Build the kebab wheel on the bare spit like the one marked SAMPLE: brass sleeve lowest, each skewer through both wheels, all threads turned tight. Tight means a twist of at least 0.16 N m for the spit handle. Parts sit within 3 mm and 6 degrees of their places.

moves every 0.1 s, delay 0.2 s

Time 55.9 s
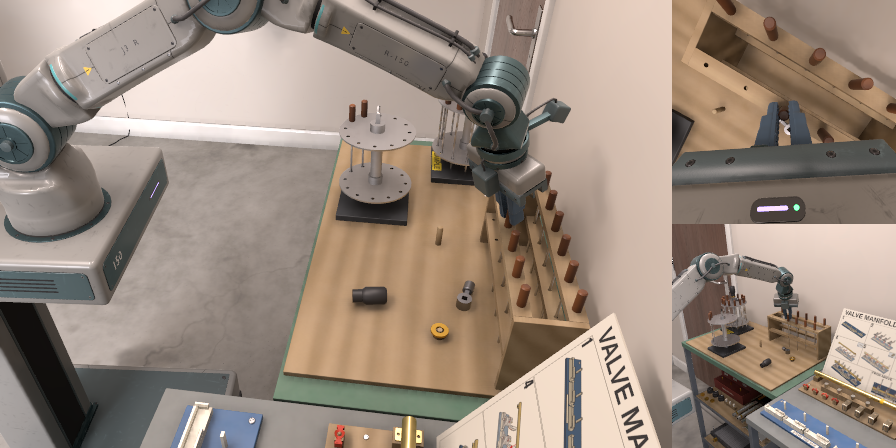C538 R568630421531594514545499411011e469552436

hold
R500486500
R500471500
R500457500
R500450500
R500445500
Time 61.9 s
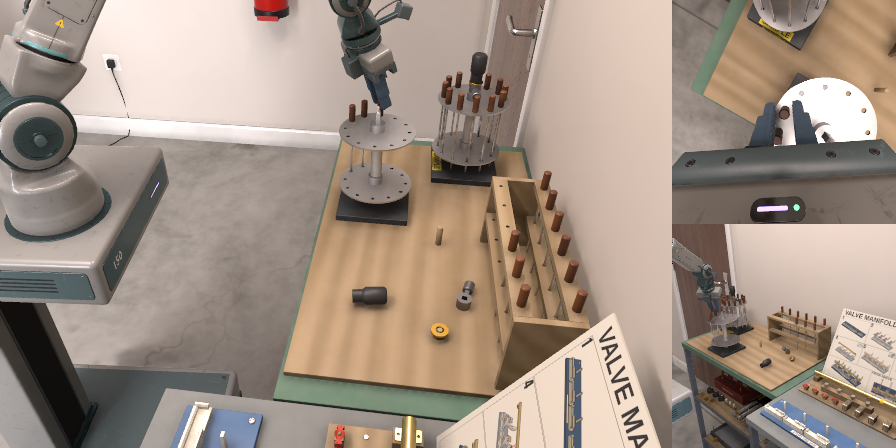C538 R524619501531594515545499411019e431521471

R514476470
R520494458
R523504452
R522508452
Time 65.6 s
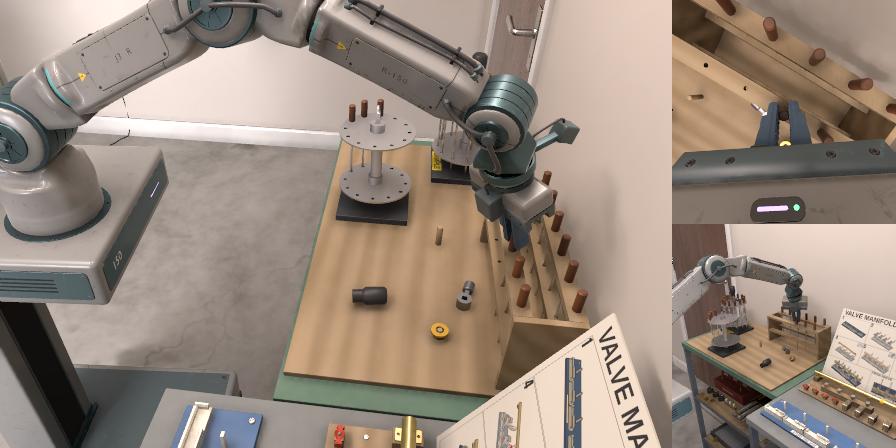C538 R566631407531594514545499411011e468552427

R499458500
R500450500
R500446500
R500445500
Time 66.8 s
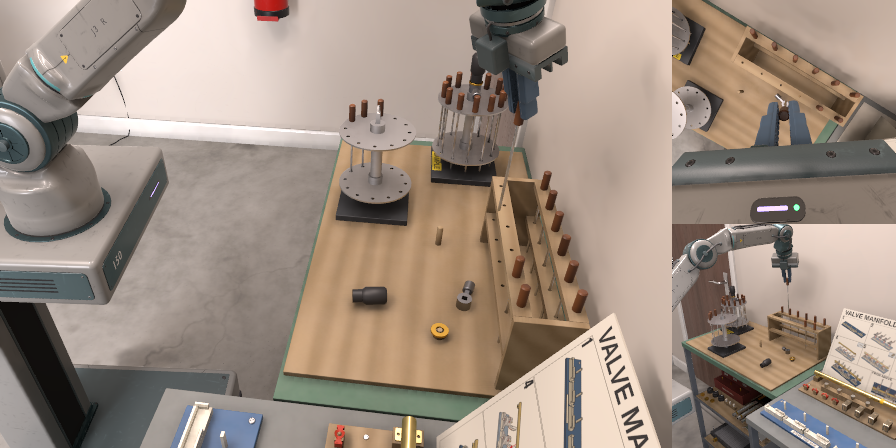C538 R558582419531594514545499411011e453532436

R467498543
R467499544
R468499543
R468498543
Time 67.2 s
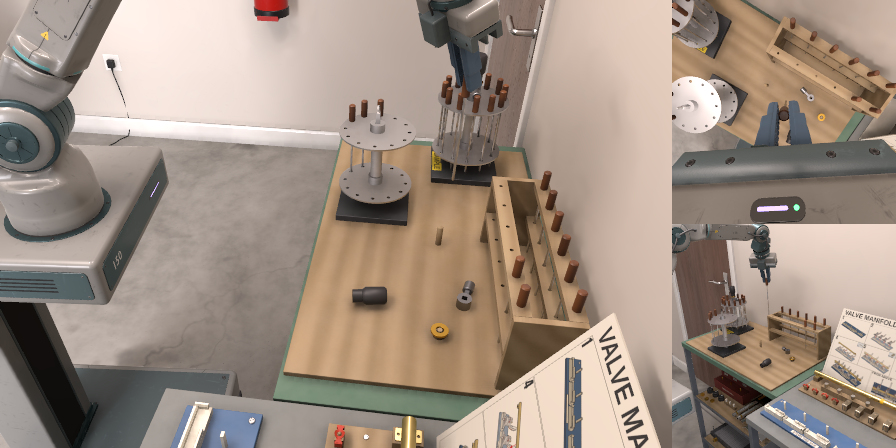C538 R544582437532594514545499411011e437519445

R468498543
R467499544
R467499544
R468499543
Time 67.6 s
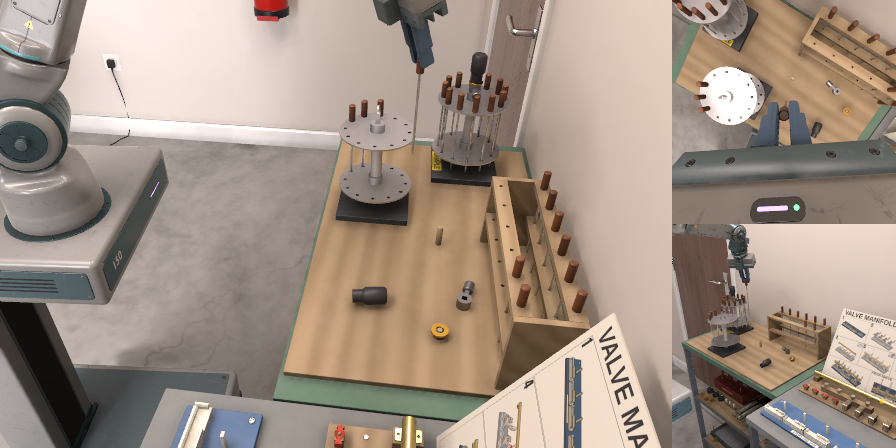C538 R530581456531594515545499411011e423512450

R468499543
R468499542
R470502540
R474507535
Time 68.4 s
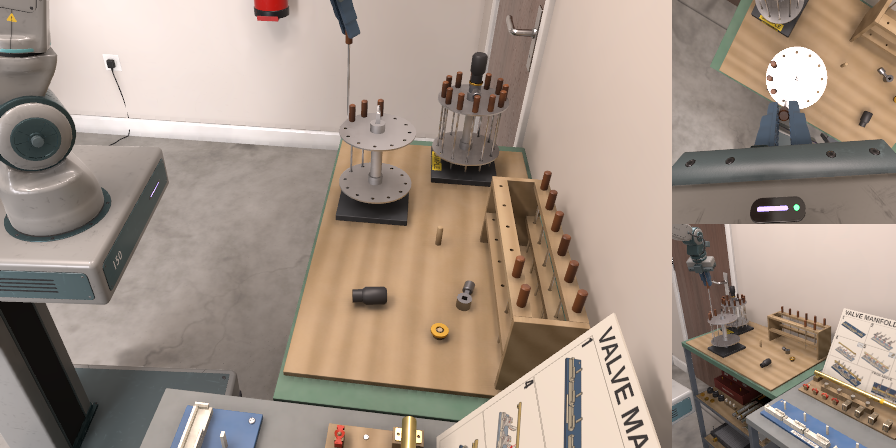C538 R508585488532594515545499411011e409508452

hold
hold
R501504500
R501508500
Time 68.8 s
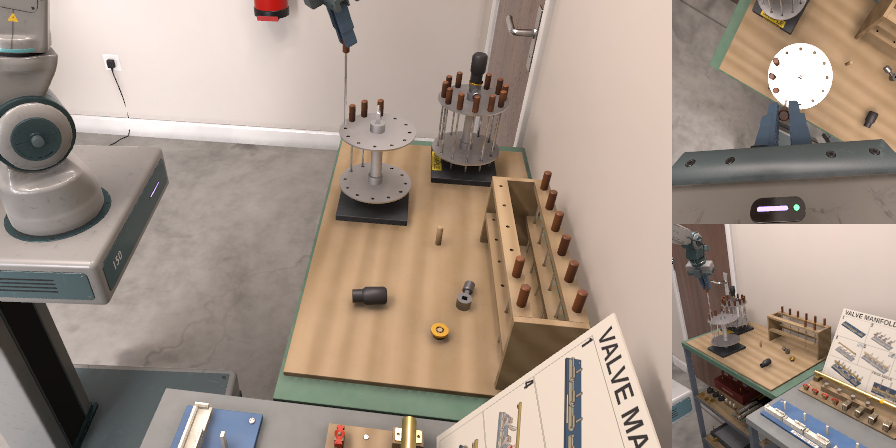C538 R507587488531594515545499411011e409508452

R501514500
R500520499
R500531499
R500541500
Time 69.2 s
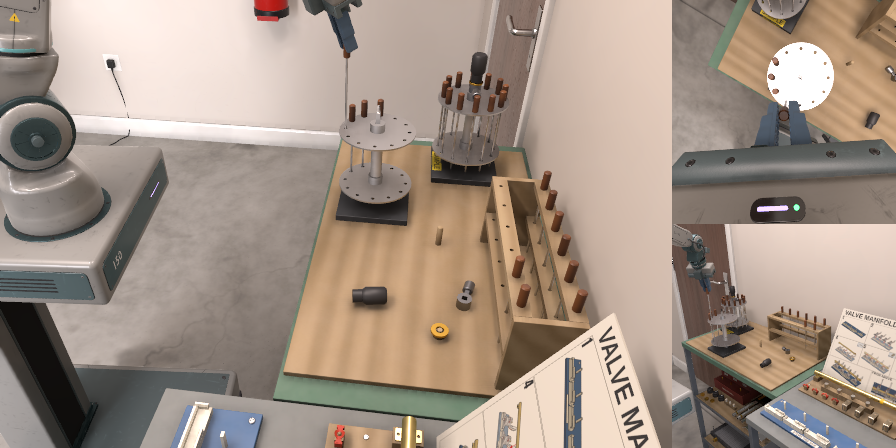C538 R508592488531594515545499411011e411508453

R500545500e515507513
R500543500
R500533500
R500524500
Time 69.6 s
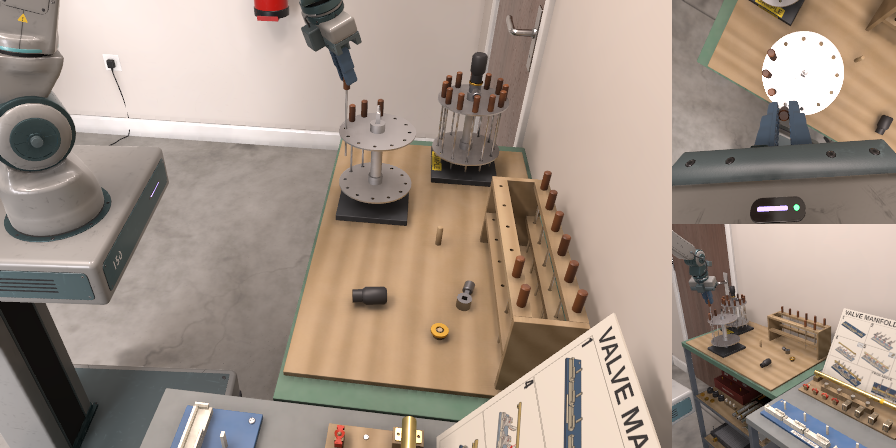C538 R508609488531594515545499411011e417511458

R499519499
R499517500
R500515500
R500512500
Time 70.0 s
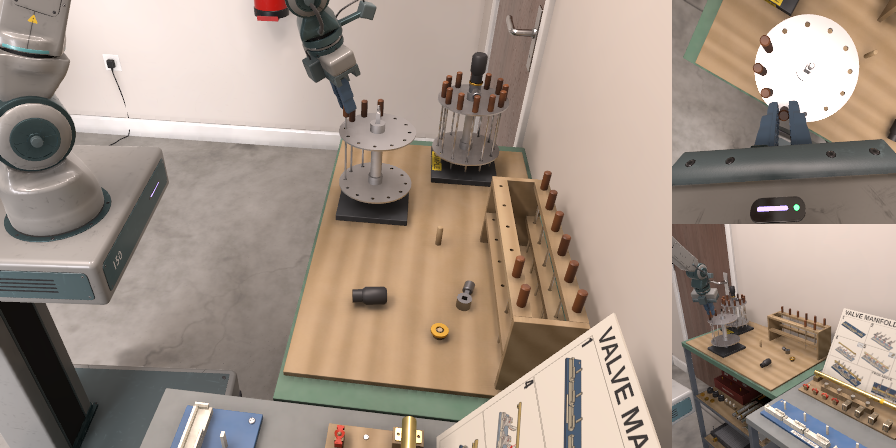C538 R508621488531594515545499411011e421513460

R500507500
hold
hold
hold
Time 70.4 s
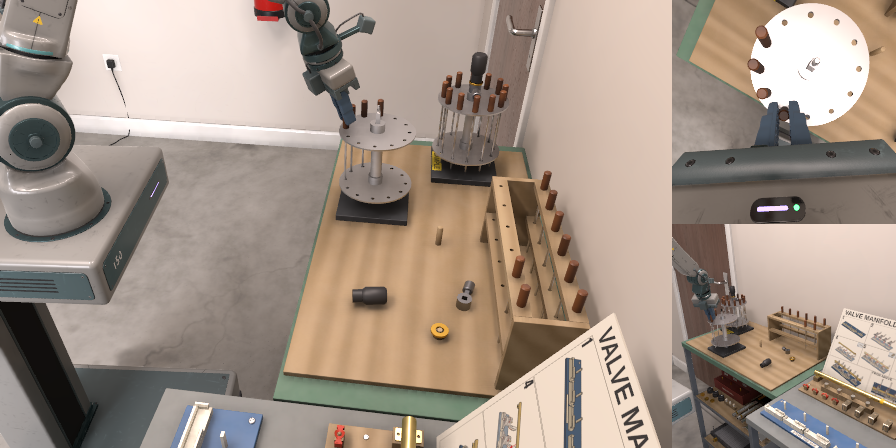C538 R508624488531594515545499411011e423514460

hold
hold
R500500500500500500510
R500500500500500500508
hold
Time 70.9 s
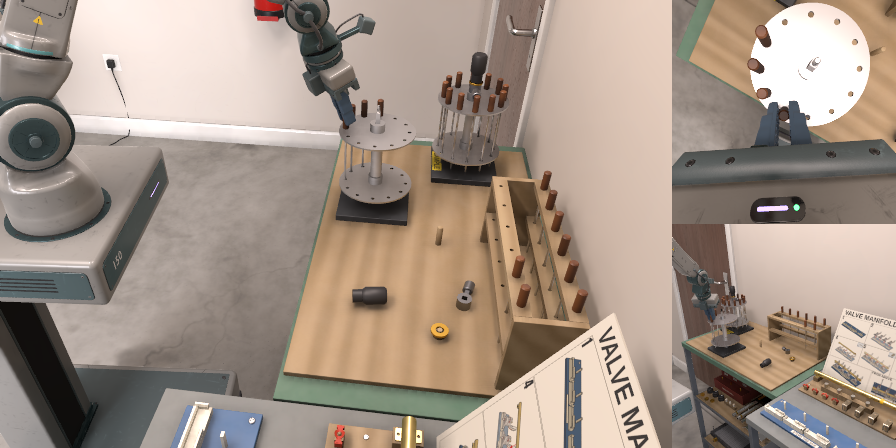C538 R508624488531594515545499411015e423514460

hold
R500492500
R500479500
R501465498
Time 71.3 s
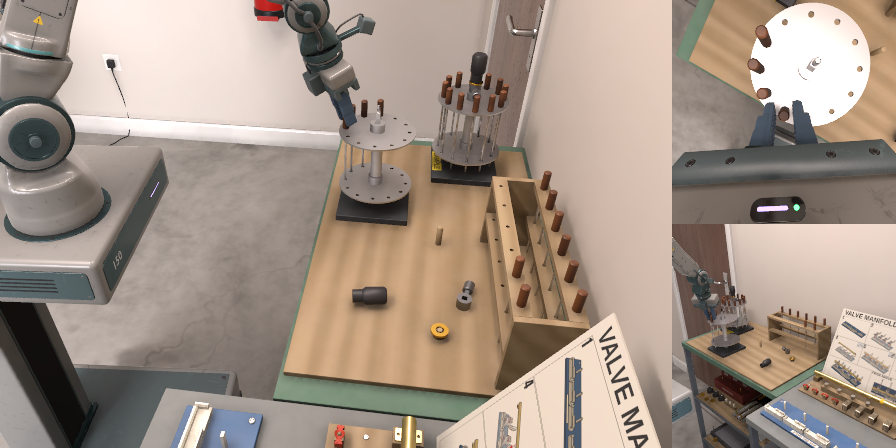C538 R508623488531594515545499411019e422514460

R502454494
R509460484500501500511
R519479468500503500500
R527498457500504500500
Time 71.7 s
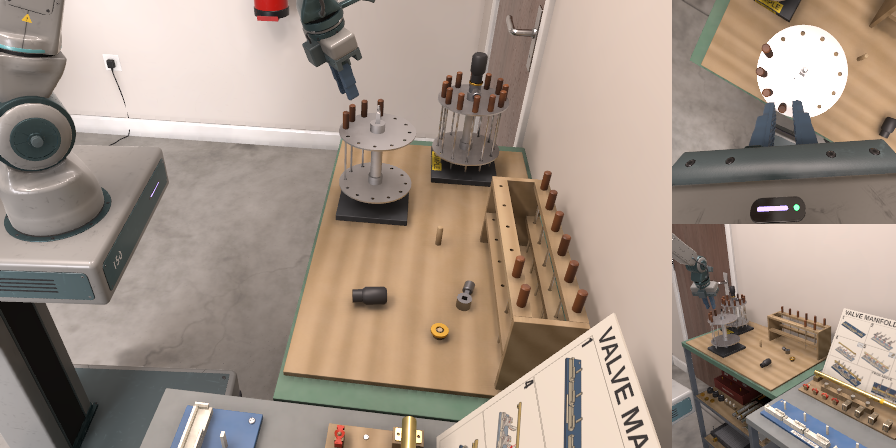C538 R509606485532594515545499411027e416510456

R530506453500504500500
R529508453500504500500
R529509453500504500500
R529508452500503500500
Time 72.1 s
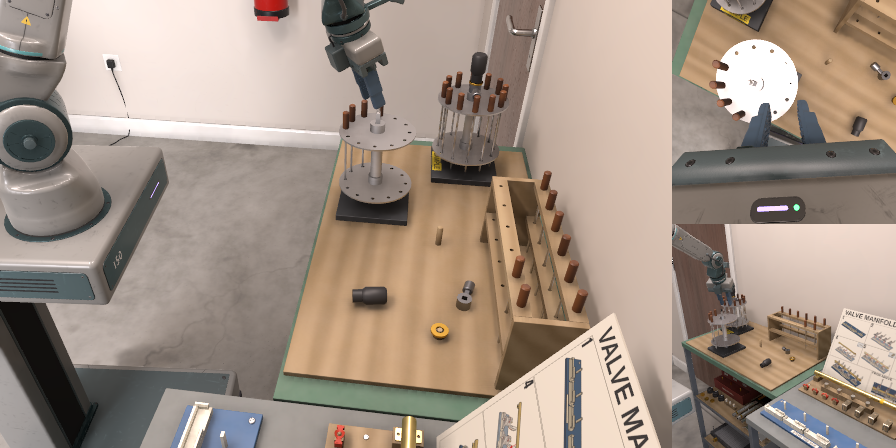C538 R521607466532594513539499408030e424513452

R529508452500504500500
R529508452500504499500e527514491
R529508453499504499500
R529508454499504500500
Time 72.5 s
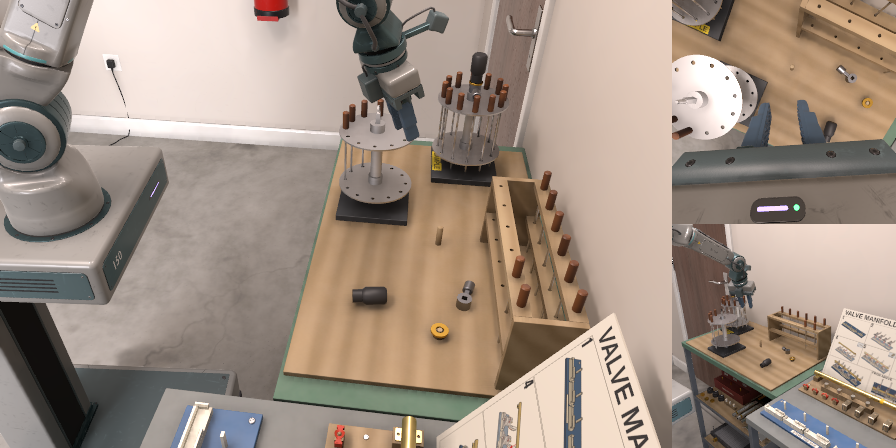C538 R535611442533594511534499406030e435518448

R529508452500504500500
R529509452500504499500
R529509453500504499500
R529508453500504500500
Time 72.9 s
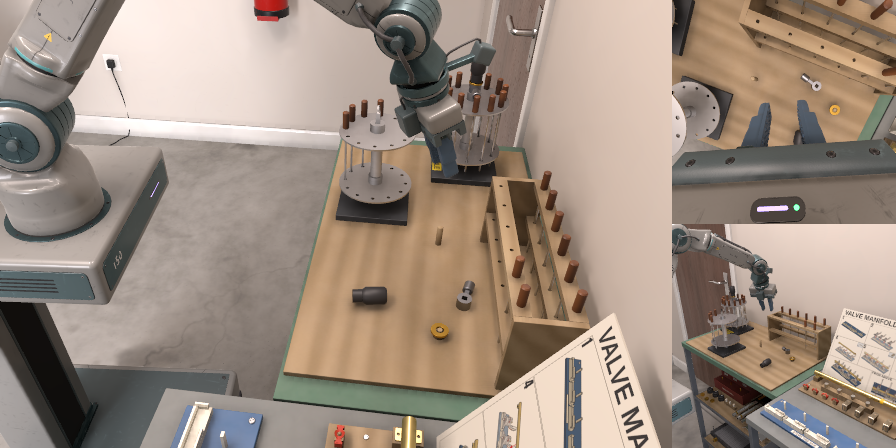C538 R545615424533594509529499404030e447526441

R529508453500503500500
R528509454500503499500
R527510456500504499500
R522514463
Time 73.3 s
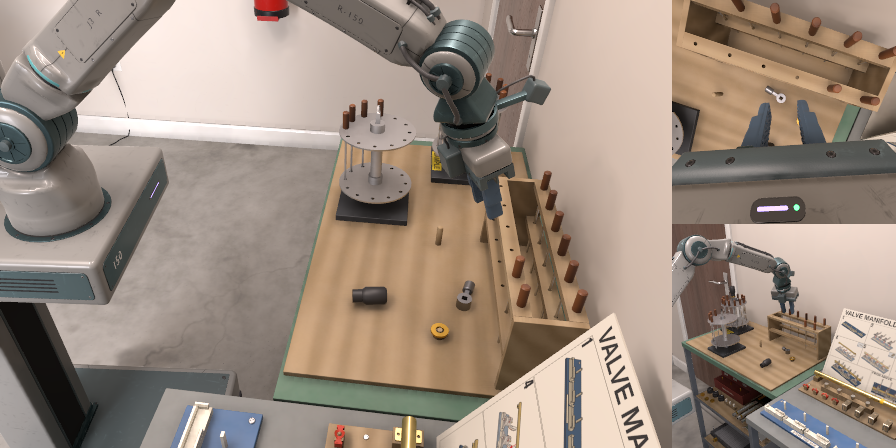C538 R557618404533594507524499403030e459538430

R515520476500502500500
R507522488
R503522496
R501516499
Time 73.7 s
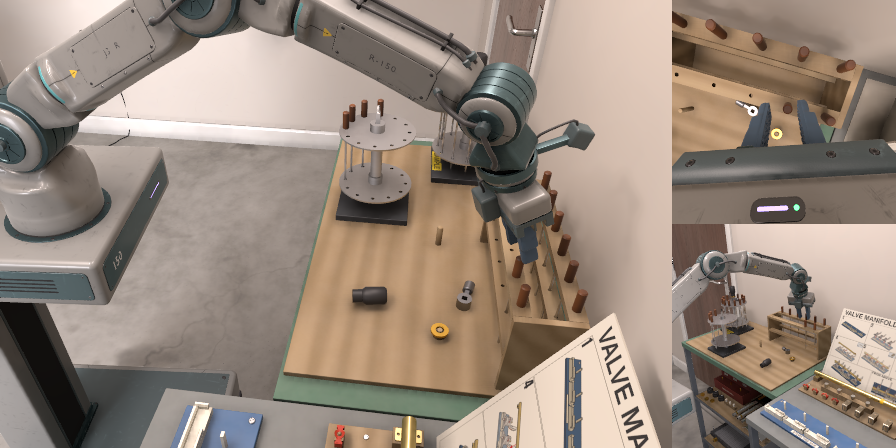C538 R564626393533594506521499402030e466550423

R500508500
hold
hold
R500500500500500500470
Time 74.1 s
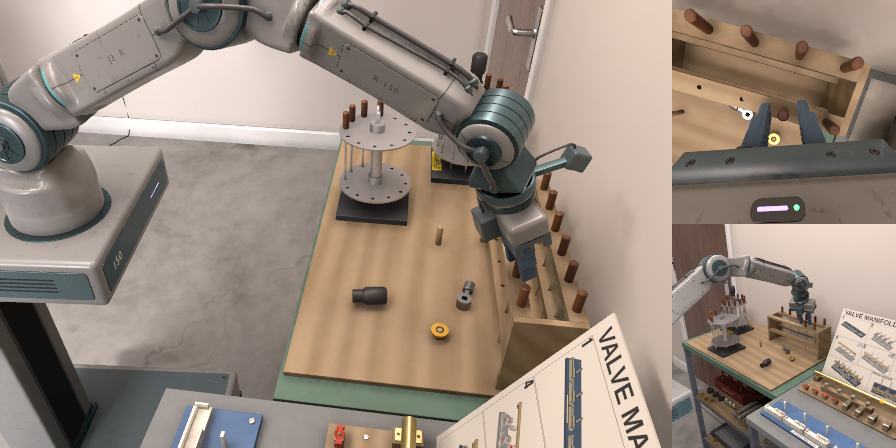C538 R564630393534594506521499402030e467551422

hold
hold
hold
hold
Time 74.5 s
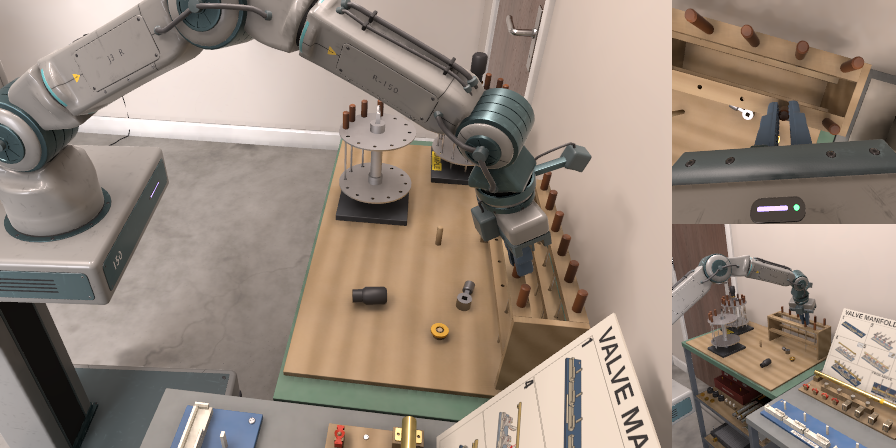C538 R564630393534594506521499402011e467551422

hold
R500487500
R500473500
R500459500
R500452500
R500447500e494491503
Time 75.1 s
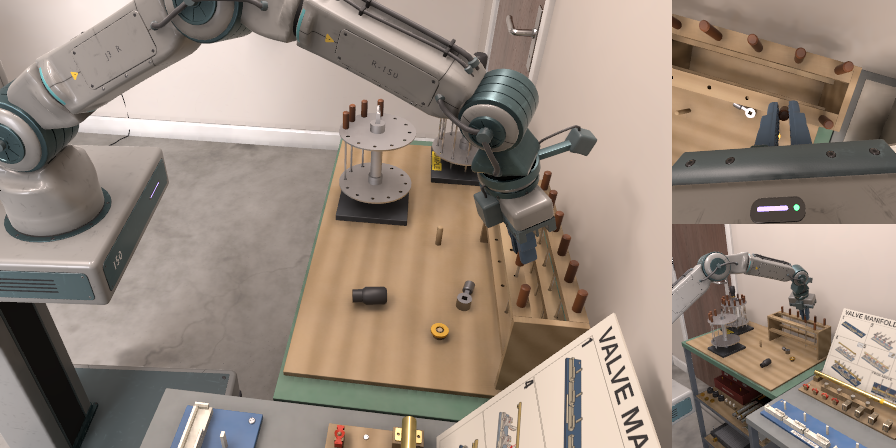C538 R564620393534594506521499402011e465548423

R499446500
R500446501
R499448501
R495456513
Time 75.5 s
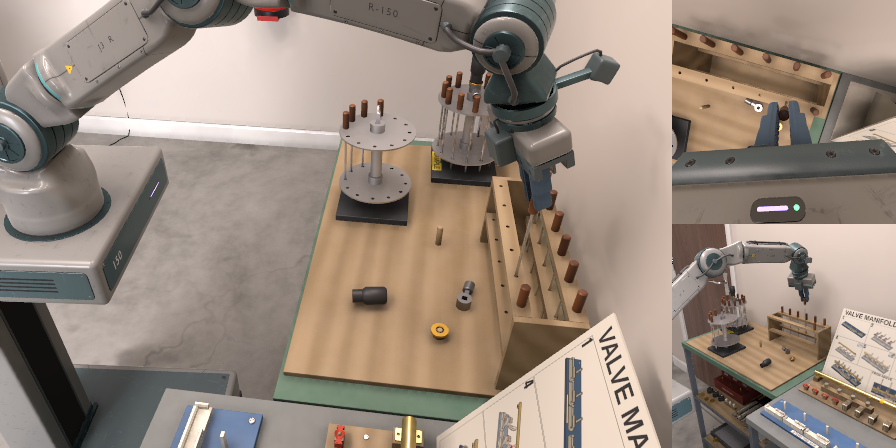C538 R564597393534594506520499402011e463545422

R492466528
R487480542
R484493547
R483498550
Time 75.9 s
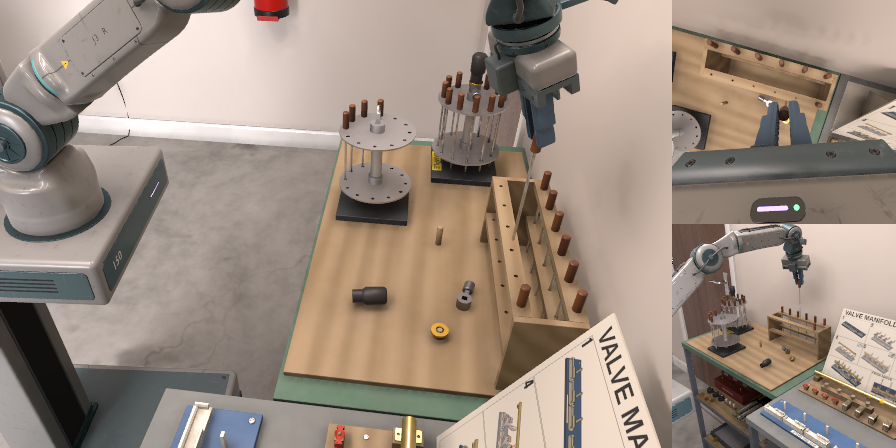C538 R561582403534594506520499402011e459538428

R483499551
R483499551
R483499551
R484499551e480486526
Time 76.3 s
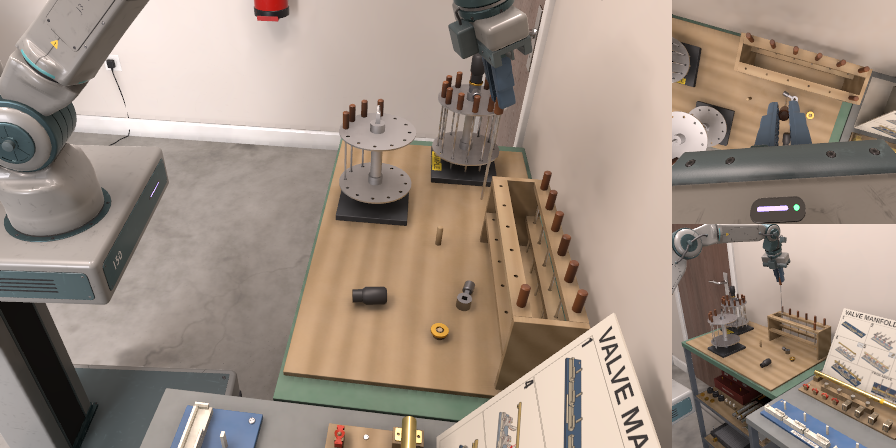C538 R554582425534594506520499402011e448527441

R484499551e481489525
R484499551
R483499550
R483498550
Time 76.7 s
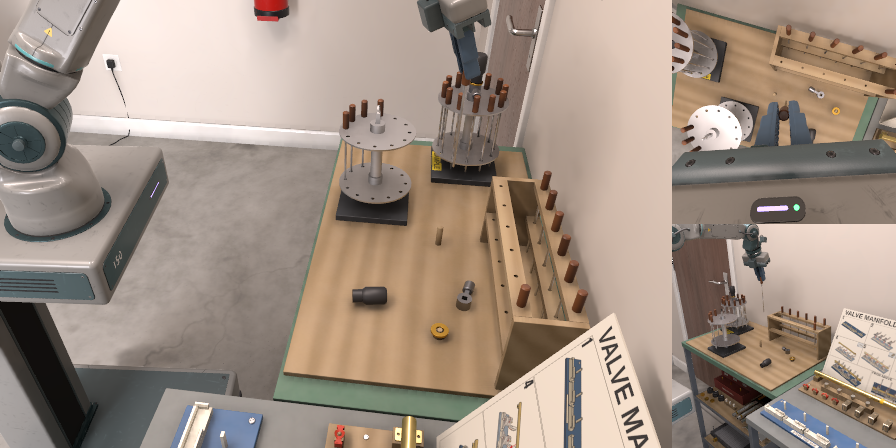C538 R548582447534594506520499402011e440522451

R483499551
R483499550
R484499550
R483498550
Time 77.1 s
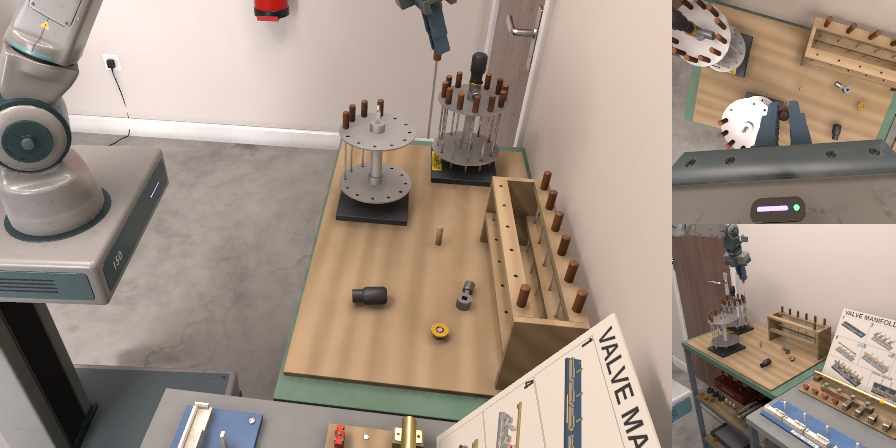C538 R541581469534594506520499402011e433519458

R484499550
R485503547
R487508541
R491515526
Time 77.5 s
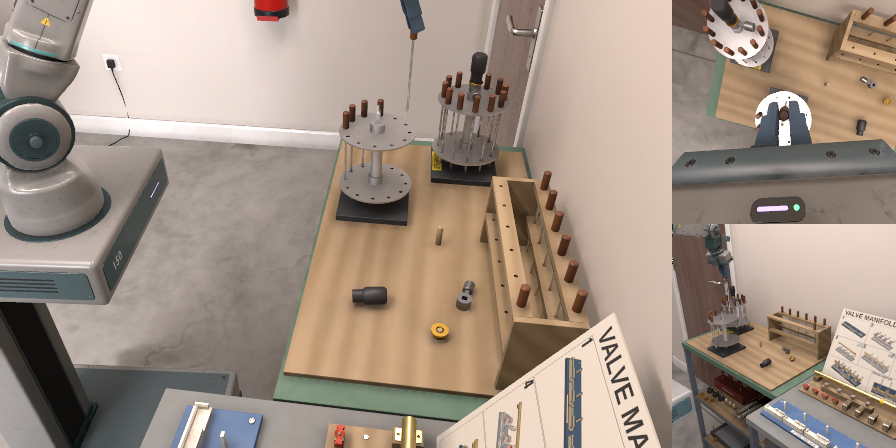C538 R533582492535594507520499402011e429518465

R496518511
R499512503
hold
R499500500
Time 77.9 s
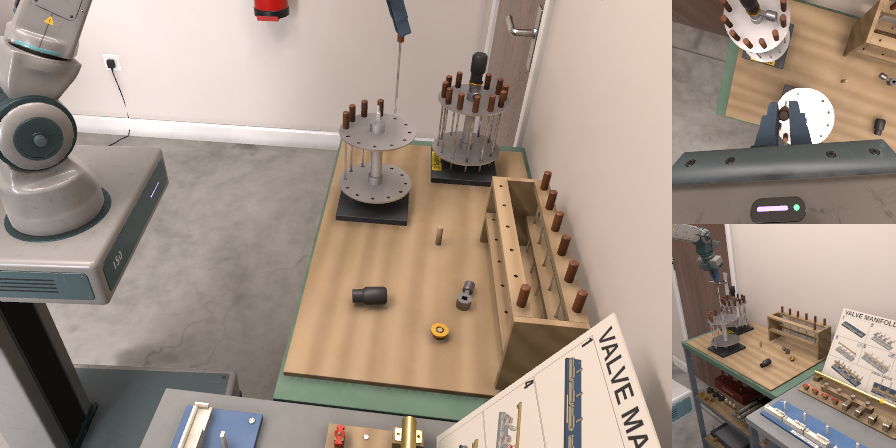C538 R532587497535594507521499402011e428519468

hold
R500500499
R500503499
R500508499
R501514500
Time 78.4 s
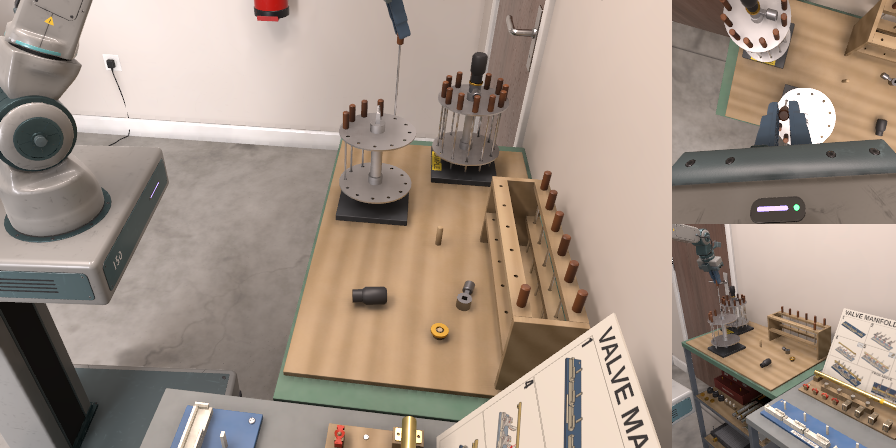C538 R532587498534594507521500402011e428519468

R501520500e502504507
R500531500e504505509
R500541500e507507508
R500545500e510508507
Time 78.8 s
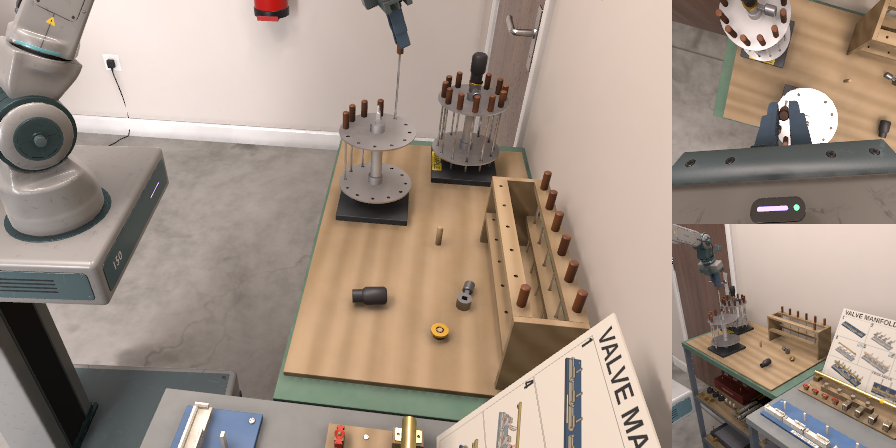C538 R532595497534594507521500402011e429520470

R500543499e510509506
R499534500e509508505
R499525500e507506504
R500519499e506505503
